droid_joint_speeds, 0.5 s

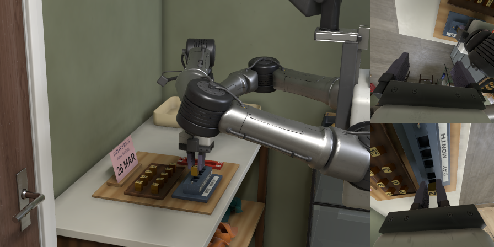R joints 93 33 -99 102 -89 82 -20, 518 -122 103, 0 0 -100, -100 2 0, 19. L joints 108 17 -87 95 108 -97 79, 479 3 297, 0 0 -100, 0 -100 0, 94. Torso joints 291. Camera 91 1529 815, 25 -91 -32, -96 -27 1

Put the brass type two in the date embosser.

[-0.03, -0.02, -0.01, -0.02, -0.03, -0.02, 0.00, 0.90, 0.00, 0.00, 0.00, 0.00, 0.00, 0.00, 0.00, 0.00, 0.000]
